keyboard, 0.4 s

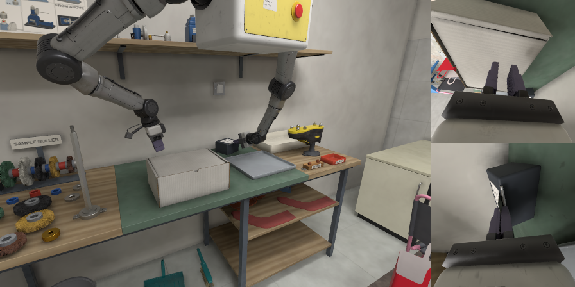R 130 413 1344, -69 34 64, 25 94 -23, 0. L -248 294 887, 19 98 9, -45 0 89, 20. Base. Camera 499, 0 30 95, 100 1 0

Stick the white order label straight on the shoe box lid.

R> d23 r30 s29 e1 x1
